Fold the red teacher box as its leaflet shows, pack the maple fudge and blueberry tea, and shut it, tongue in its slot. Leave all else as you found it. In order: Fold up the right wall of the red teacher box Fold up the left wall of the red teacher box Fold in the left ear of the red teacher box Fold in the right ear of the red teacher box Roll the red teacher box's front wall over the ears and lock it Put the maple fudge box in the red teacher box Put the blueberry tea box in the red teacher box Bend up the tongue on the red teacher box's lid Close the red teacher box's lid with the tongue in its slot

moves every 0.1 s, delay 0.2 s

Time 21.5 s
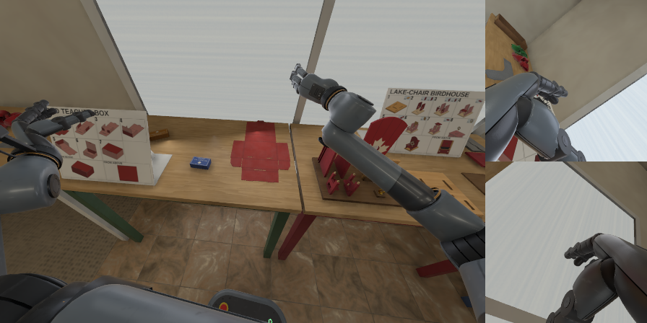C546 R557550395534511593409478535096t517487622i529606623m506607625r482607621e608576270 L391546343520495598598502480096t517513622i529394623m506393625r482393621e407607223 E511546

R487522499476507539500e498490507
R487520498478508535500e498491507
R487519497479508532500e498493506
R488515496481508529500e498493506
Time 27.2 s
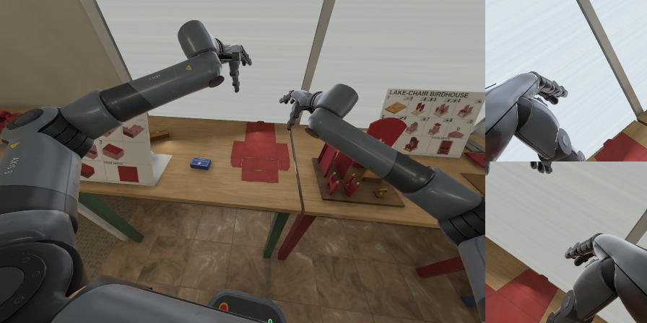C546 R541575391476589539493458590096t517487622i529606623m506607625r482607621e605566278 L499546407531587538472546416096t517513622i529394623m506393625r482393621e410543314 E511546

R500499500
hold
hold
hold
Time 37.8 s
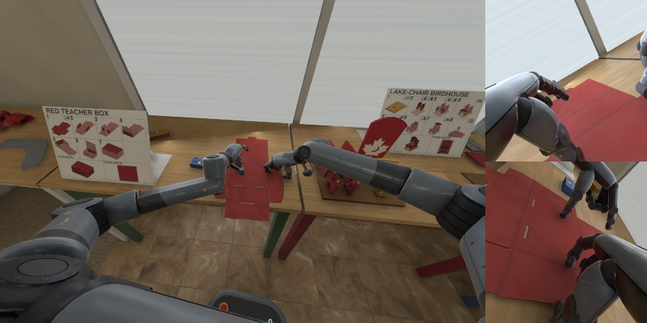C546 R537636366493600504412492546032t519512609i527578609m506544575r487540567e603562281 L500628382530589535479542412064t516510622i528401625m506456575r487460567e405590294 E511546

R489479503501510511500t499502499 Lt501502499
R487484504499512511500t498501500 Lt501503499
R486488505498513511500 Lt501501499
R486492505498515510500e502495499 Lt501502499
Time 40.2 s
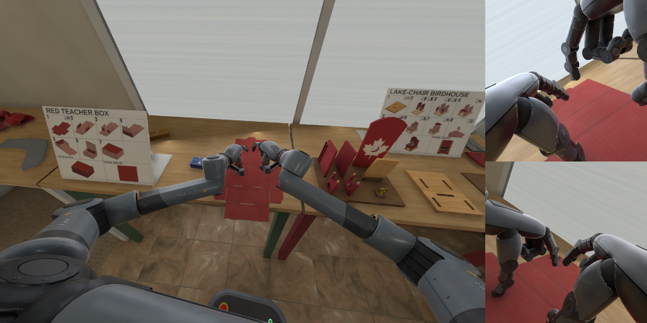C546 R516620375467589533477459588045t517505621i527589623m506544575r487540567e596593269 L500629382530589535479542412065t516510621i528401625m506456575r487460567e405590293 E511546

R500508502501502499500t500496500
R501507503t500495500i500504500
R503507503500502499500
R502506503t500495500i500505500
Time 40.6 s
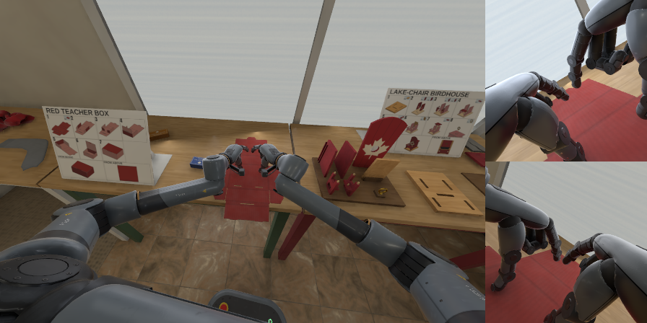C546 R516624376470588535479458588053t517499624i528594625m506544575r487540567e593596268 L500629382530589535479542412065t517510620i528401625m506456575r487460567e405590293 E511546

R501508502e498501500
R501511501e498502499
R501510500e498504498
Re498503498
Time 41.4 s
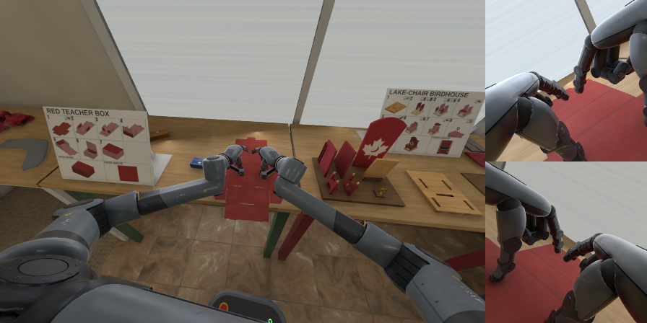C546 R517628377471589535480458588060t516495624i528599625m506544575r487540567e591598268 L500629382530588536479543412065t517510621i528401625m506456575r487460567e405591294 E511546

R500505501500500500500t501500500i500497500 L501506501
R499499500499495498500t501504501i500494501 L500506500
R498492499497490496500t501512502i499487502m500500497r500500497
R503488497496488496500t501522502i499479502
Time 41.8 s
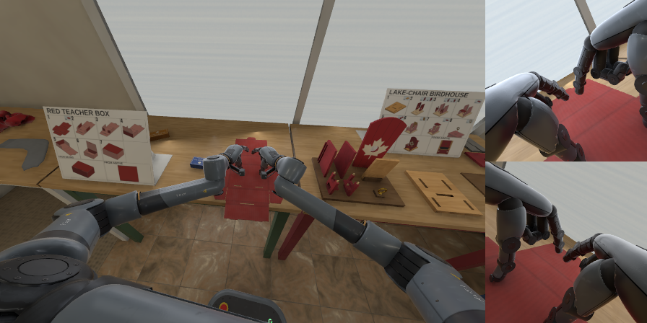C546 R517628377471589534478459589058t516496624i528597625m506544575r487540567e591597269 L500629383530589535479542412065t516510621i528401625m506456575r487460567e406591294 E511546

R509491495495487495500t500522500i498478500m500500497r500500497
R513496493495486494500t500491497i501506498m500500502r500500502
R515498492495486494500t499485497i501512497r500500503
R516500492495486494500t499487497i501512496m500500503e516452510
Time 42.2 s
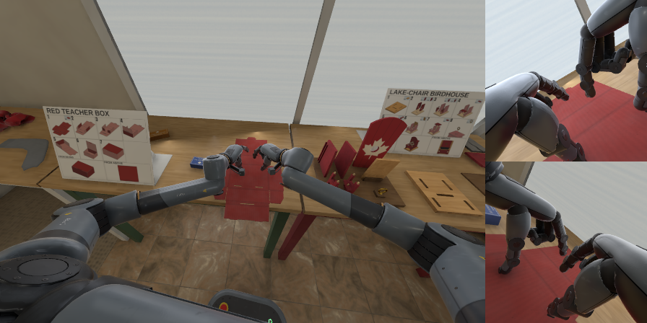C546 R519625375473593524459466585026t517517626i526575627m506544572r487540564e599584274 L500629382530589535479542412065t516510621i528401625m506456575r487460567e405590294 E511546

R517502492496486494500t500499497i500499494e511451511
R517504493496487494500t500504496i500497495e506457509
R517507493496487493500t501507498i500497500
R517509493497486492500t500514499i499489500m500500497r500500498
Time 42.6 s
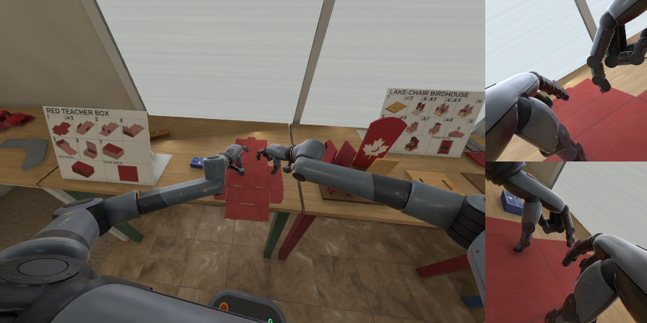C546 R526625371477596513440475576044t517504623i527586621m506544575r487540567e606565278 L500629382530589535479542412065t516510621i528401625m506456575r487460567e405590294 E511546

R517511493498486493500t500502495i500496493m500499500r500500501
R516513493498486493500t500500493i500499493m500500501r500500501
R517514494498486492500t500498490i500503493r500500501
R517515494498486492500i500499494
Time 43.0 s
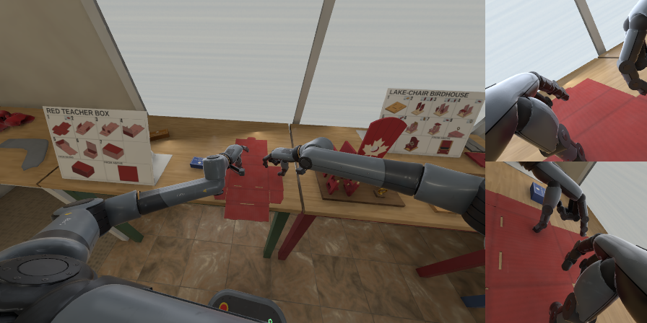C546 R534630367486599507424485563031t517513619i527578617m506543574r487540566e606555281 L500629382530589535479542412065t516510621i528401625m506456575r487460567e405590294 E511546

R516514494499486493500t500504494i500497495
R510512497499491496500t500504500i500496499m500500499r500500499
R504511500t500510498i499492498m500500497r500500497
R500511501t500501500i500499500m500500499r500499500
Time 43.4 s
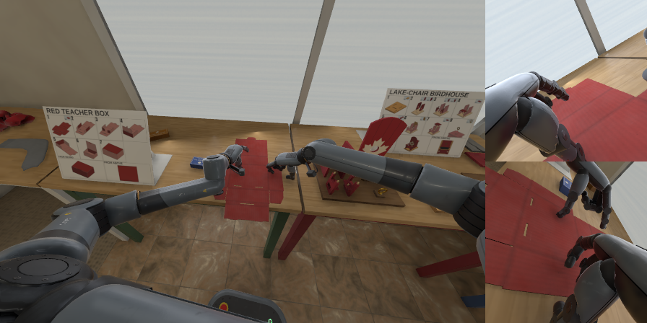C546 R541636364495600503412494547031t517513610i527578610m506544575r487540567e606557281 L500629382530589535479542412065t516510621i528401625m506456575r487460567e405590294 E511546

R498510500t500504499i500497498m500500498r500500499
R495508500t500496499i500504500m500500502r500500502e497500503
R491507501i500503500 Lt501502499
R488507501t501496500i500504500
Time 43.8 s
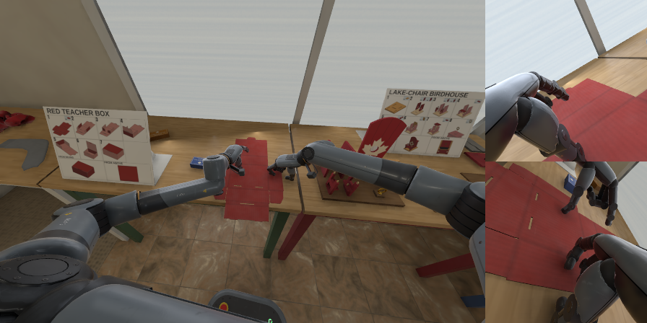C546 R541638365496600503411495546025t517517608i526574609m506544573r487540565e605560282 L500629383530589535479542412064t516510621i528401625m506456575r487460567e405590294 E511546

R488506501i500504500
R488507500
R489507500t502499500i500501500
R492507500i500499500
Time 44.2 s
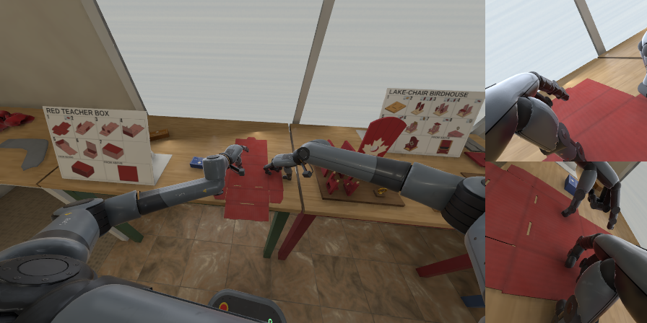C546 R537638365496600503411495546030t516514608i527578609m506544575r487540567e603558283 L500629383530589535479542412064t516509621i528401625m506456575r487460567e405590294 E511546

Lt502502499
R493508500t503502499
L499505501
Rt503503499 Lt503502500
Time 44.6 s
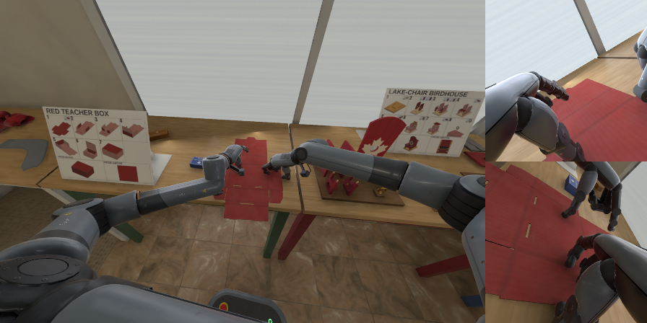C546 R536638366497600503411496546032t516512608i527578609m506544575r487540567e602558284 L499629383530589535479542412064t516510620i528401625m506456575r487460567e405590294 E511546

hold
Rt503503498 L501505501
R495507499
R494506500t504503498 Lt504501500
R493505500t504503499
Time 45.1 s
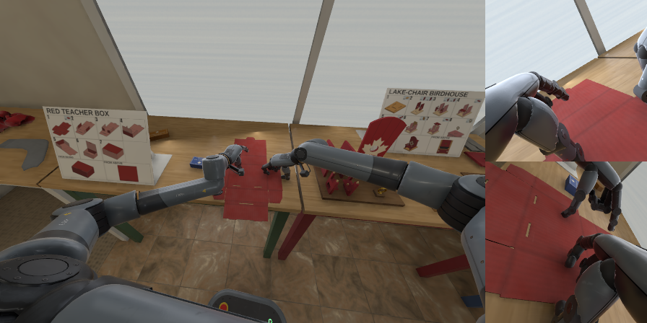C546 R535638366497600503411496546031t516514608i527578609m506544575r487540567e601558285 L499629383530589535478542412065t515510620i528401625m506456575r487460567e405590294 E511546

R493504500
R494502500 Lt505501500
R495499499
R496494500501501503500 L502505500
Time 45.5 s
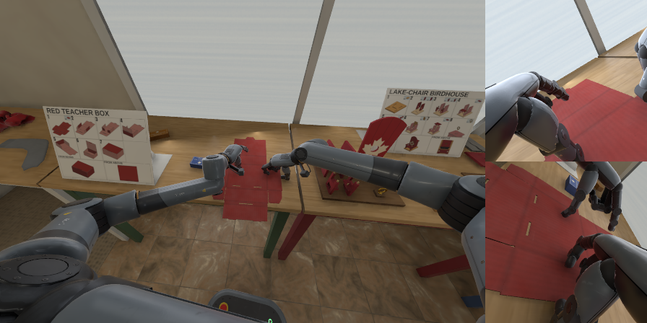C546 R535638365496600502411496546029t517515608i527578609m506544575r487540567e602558284 L499629383530589535478542412066t515511620i528401625m506456575r487460567e405590294 E511546

R496488501503502505500 Lt506500501
R496488501503502505500t501503498
R496494500 L503505499
Lt506500500
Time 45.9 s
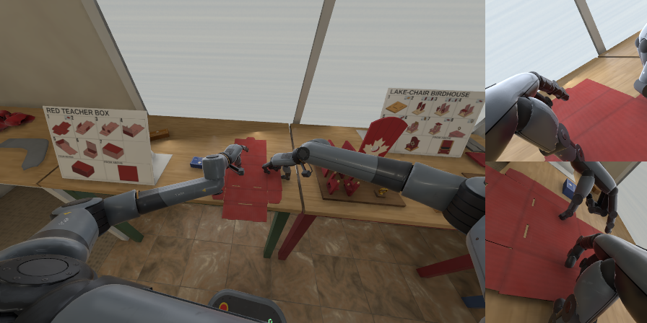C546 R536635365493600504412492546030t519515608i527578609m506544575r487540567e604558282 L499629383530589535478542412067t515512620i528401625m506456575r487460567e405590294 E511546

L502506500
Rt500502498
R492494502501503501500 L501505500
R488485502503507502500t500502499e503484500 L501505499
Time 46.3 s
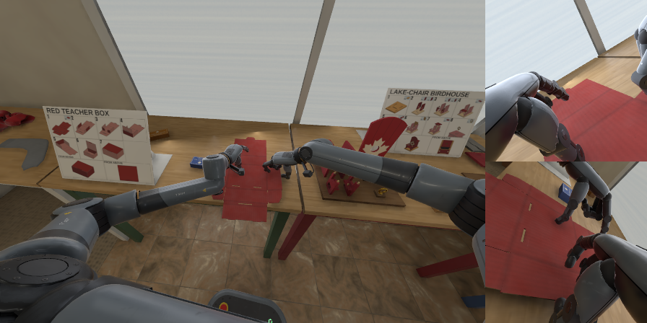C546 R535634365491599505412490547028t518516608i527578609m506544575r487540567e605558281 L499629383530589535478542412067t516512620i528401625m506456575r487460567e405590294 E511546

R483480503503511504500 Lt506500501
R481482504501514507500t500500499
R479487505498515509500
R480494506497515511500t501500500 Lt503500500
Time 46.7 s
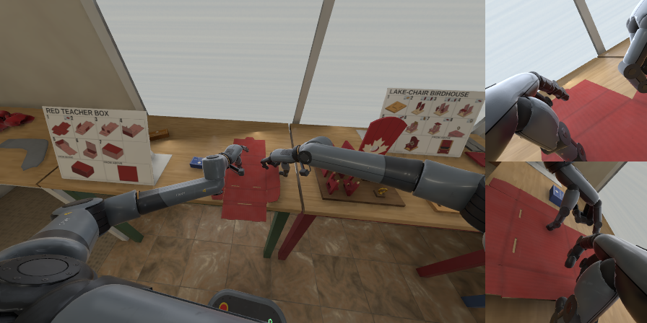C546 R532629366490599509417486554027t518517607i527578609m506544575r487540567e606553281 L499629382530589535478542412067t518512620i528401625m506456575r487460567e405590294 E511546

R480499506498516511500t501499500
R481500505499516511500
R482502504500516512500t501498500 Lt502500500
R484505504500516512500
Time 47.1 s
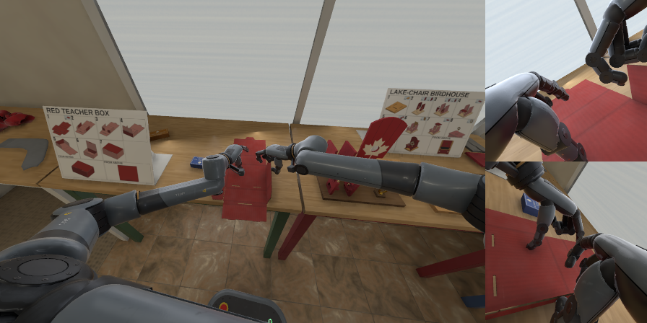C546 R524624368479597509434479572027t518517607i527578609m506544575r487540567e606555281 L500629382530589535478542412067t518512620i528401625m506456575r487460567e405590294 E511546

R484509504501516512500t500498500 Lt501500500
R484512504502515511500
R489504503502513508500t500499500
R496487502503510504500t500498501 Lt501501501
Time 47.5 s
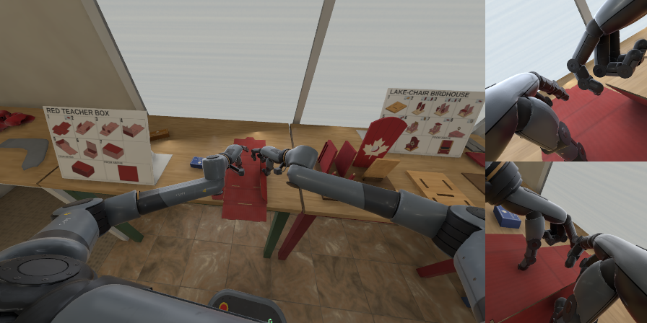C546 R516626370465593515456470585029t518516608i527578609m506544575r487540567e603575276 L499629382530589535478542412066t518512620i528401625m506456575r487460567e405590294 E511546

R498477501504507501500t500496502i500502503
R500476502504504499500t500498501i500501501 Lt501500501
R500483503503503499500t500495505i500504506
R499491506502502499500t500497504i500502503
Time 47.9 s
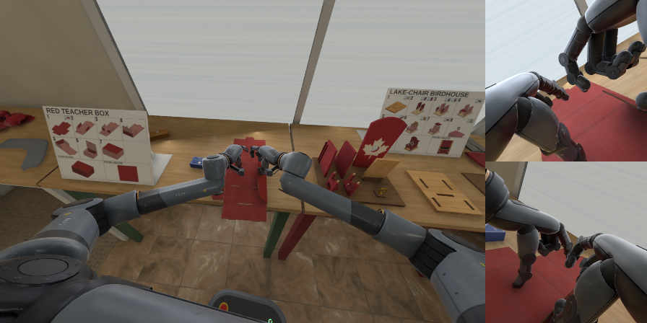C546 R513622371462589524472464589031t517514609i527578609m506544575r487540567e600587271 L500629382530589535478542412067t517512620i528401625m506456575r487460567e405590294 E511546

R499499506502502499500t500495507i500506507
R499501505502502499500t500499504i500503504 Lt501500500
R500505503502502499500t500497506i500505507
R500507502502502499500t500497505
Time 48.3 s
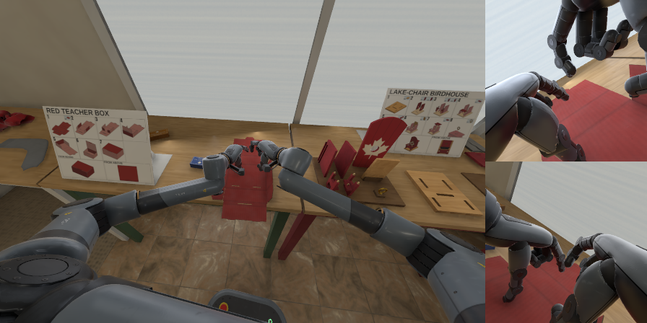C546 R513617373465589529475461589038t517509614i527582615m506544575r487540567e599588272 L500629382530589535478542412067t517512620i528401625m506456575r487460567e405590294 E511546

R500510502502502499500t500497505i500504506
R500511503502503499500t500497504
R500512503t500496503i500504503
R500510503501502499500t500496502i500502501
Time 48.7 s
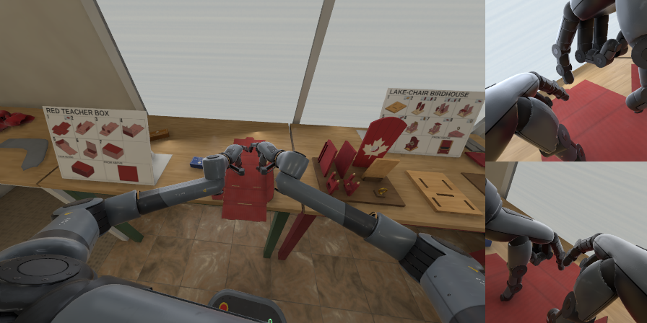C546 R513619374467589533477459588044t517505620i527588622m506544575r487540567e596591271 L500629382530589535478542412067t516512620i528401625m506456575r487460567e405590294 E511546

R501509503t500495501i500504500
R502508503500501499500t500497500i500501500
R502507503500501499500t500495500i500505500
R502507503500502499500t500494500i500506500
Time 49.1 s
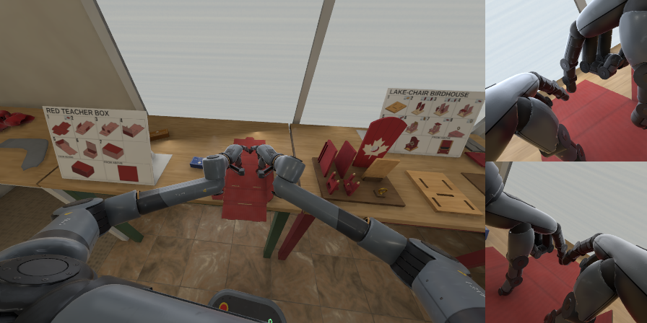C546 R513623375469588535479458588051t517500624i528592625m506544575r487540567e593595269 L500629382530589535479542412067t516512620i528401625m506456575r487460567e405590294 E511546

R502509503t500495500
R501512502
R500511501 Lt501500500
hold
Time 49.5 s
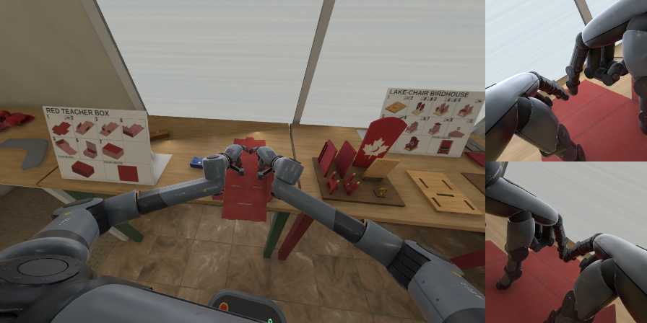C546 R514627376471589536480458589061t516493624i528599625m506544575r487540567e592596269 L500629382530589535479542412067t516512620i528401625m506456575r487460567e405590294 E511546

Lt501500500
hold
Rt501499500
L497501502498499501500t501494503i500502500
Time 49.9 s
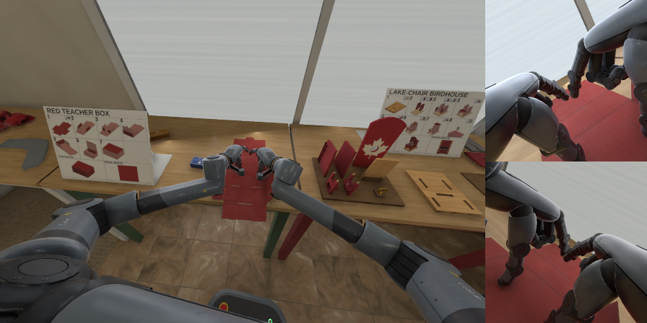C546 R514628376471589535480458589061t516494624i528599625m506544575r487540567e591597270 L500629383530589535479542412066t516511620i528401625m506456575r487460567e405590294 E511546

L492494502493498503500i500503500
Rt502499499 L488490501491501506500t500494502i500504500e490471514
Rt501499499 L488491499490505507500i500503500e488466513
L488496498490509508500t500495500i500504500e489466511
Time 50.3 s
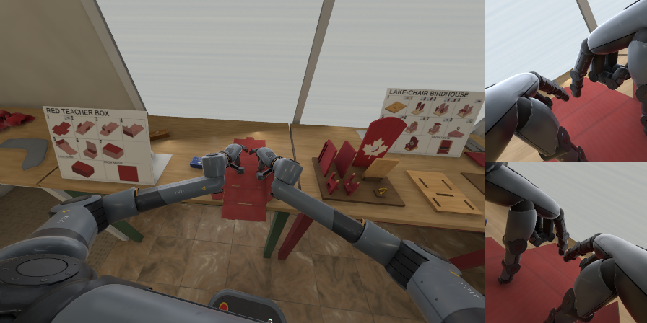C546 R514628376471589535480459589061t516494624i528599625m506544575r487540567e591596269 L498628382528591531479537409061t517507624i528403625m506456575r487460567e404587296 E511546

Rt501499500 L489500497491512508500t500495500e492468510
L489502496491513507500t500495500i500504499
L488502495490513507500t500495499i500503498
L488502495490513508500t500495497i500504496
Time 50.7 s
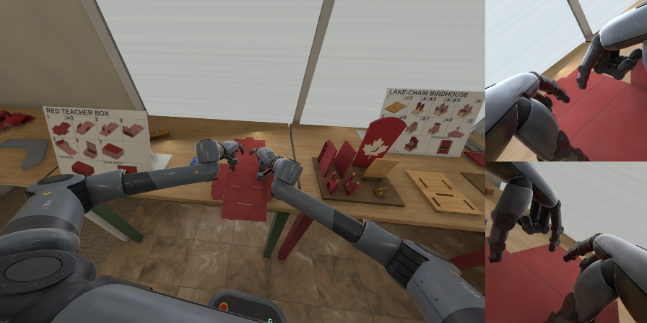C546 R514628376471589535480459589061t517494623i528599625m506544575r487540567e592596269 L493626380520597515464521409053t517501624i528408625m506456575r487460567e400573301 E511546

L488503495491513508500t500496498i500502500
L488504495494514506500t500491501i499510499m500500498r500500498
L488504496499516503500t500500499i500502496m500500499r500499500
L489504496503517501500t500497493i500502493m500500501r500500501
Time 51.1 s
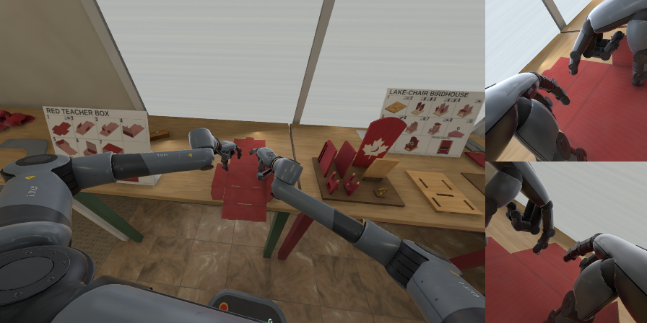C546 R514628376471589535480459589061t517494624i528599625m506544575r487540567e591596269 L487627377510599499446504416044t517495622i527413622m506456575r487460567e399562304 E511546

L488505496504517501500t500500493i500499493m500500501r500500501
L488504496503517501500t500498493i500502494
L487505496503517501500t500496497i500502500
L486508495503518501500t500492499i499508498m500500498r500500498
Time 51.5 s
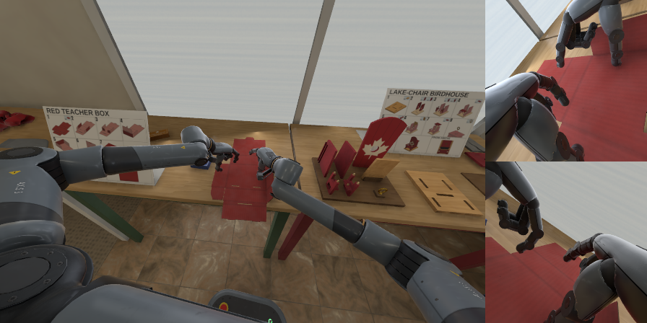C546 R514628376471589535479459589061t517494624i528599625m506544575r487540567e592596269 L482629375506600499427504432038t517491617i527417617m506456575r487460567e396557303 E511546

L485510496502518501500t500499496i500502496m500500499r500500499
L484512497501518500500t500498494i500502494m500500501r500500501
L483514497500518500500i500499496m500500501r500500501
L488514497500513500500t500495499i500505498m500500499r500500499
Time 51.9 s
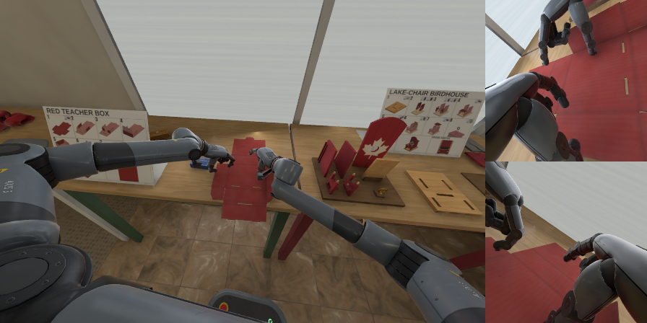C546 R514628376471589535480459589061t517494624i528599625m506544575r487540567e592596269 L476631373505600502412506453029t518485614i527423613m506456574r487460566e394554301 E511546

L495511499500506500500t500488499i499512496m500500497r500500497e503503503
L499510500t500497499i500502499m500500499r500500499
L501509501t500503498i501495500m500500501r500500501
L501509500t500508499m500500502r500500502
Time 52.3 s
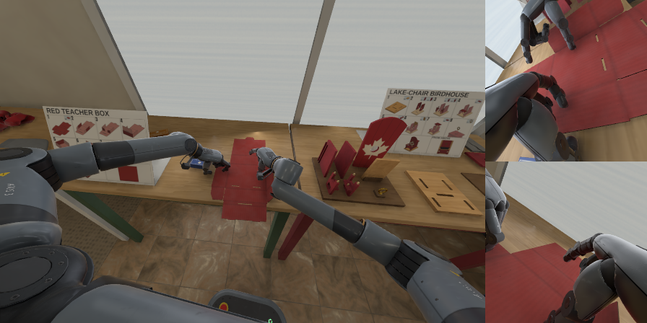C546 R514628376471589535479459589061t517494624i528599625m506544575r487540567e592596269 L471637372506600502405506470024t518482610i526427609m506456573r487460565e395556301 E511546

Rt501498500 Lt500508500
L498508499t500507500
Lt500507500
Lt500507500
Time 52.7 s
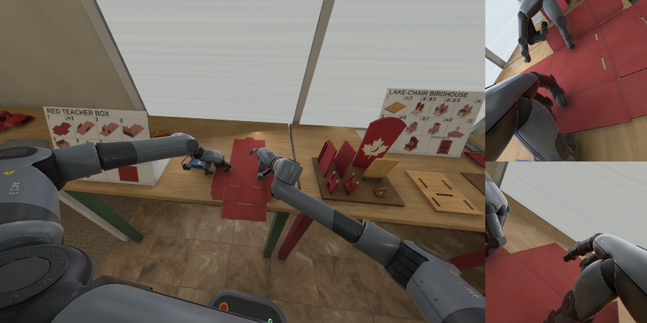C546 R514628376471589535480459589060t517494624i528599625m506544575r487540567e591597270 L472638372506600502405506471026t517482607i527423608m506456575r487460566e395556302 E511546

Rt501497499 L500508499t500507500
L505507499t500508500
L508507499
L509507498
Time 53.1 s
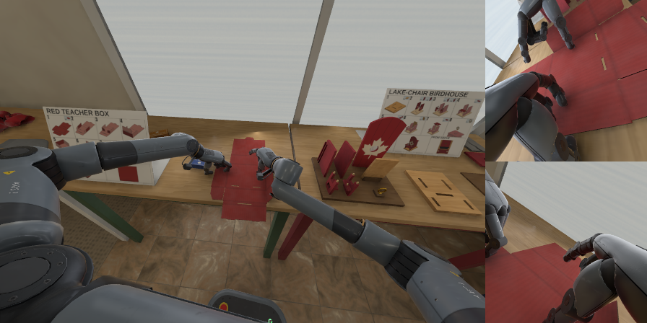C546 R514628376471589535480459589060t517495624i528599625m506544575r487540567e591597270 L472637372505600502405506471028t517484608i527422608m506456575r487460567e395556303 E511546

Rt501497499 L510507498t502502499
L511508498
L508506498t503500499
R500507501 L506504498t502498498
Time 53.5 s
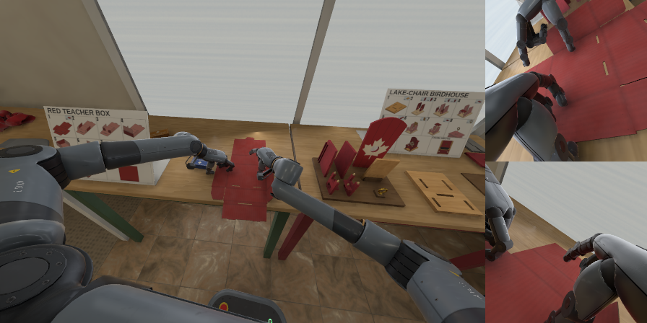C546 R514628376472589535479459589061t516494623i528599625m506544575r487540567e592596270 L476637372505600502405505471034t516489609i527422608m506456575r487460567e397557304 E511546

R501507501 L504501499t503497498
L504498499500500497500t503496498
Rt503499500 L504494500501499496500t503496498
L504489500501498496500t503496498
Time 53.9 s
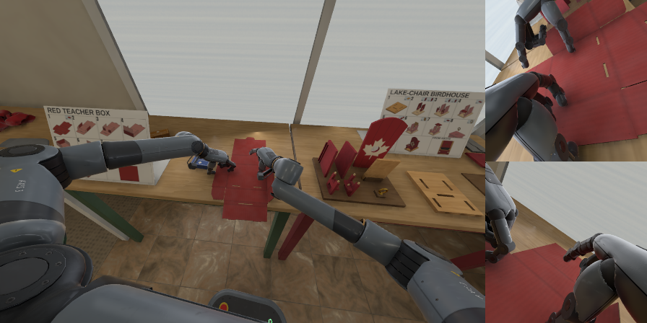C546 R515628376472589535479459589062t516492623i528599625m506544575r487540567e592596269 L477637372505600502405505471033t516489609i527422608m506456575r487460567e398557304 E511546

L503491500501498496500t502497498
R498507500t504500501 L503496500t502497498
hold
L504500500
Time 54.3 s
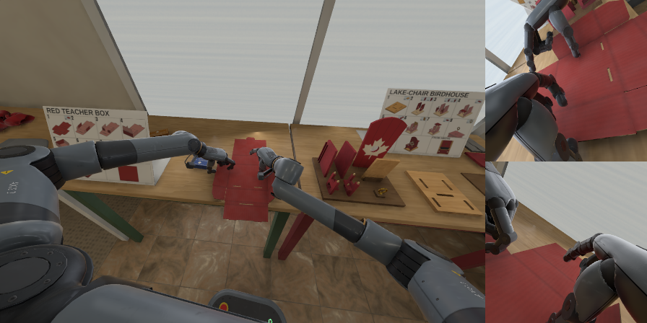C546 R515628376472589535479459589063t515492623i528599625m506544575r487540567e592596270 L477634372510599503405510469030t518486608i527422608m506456575r487460567e396556302 E511546

Rt505500500
Rt505501500 L508494500501498499500
L513486500503494498500
Rt506501501 L519482501502490495500t501498498
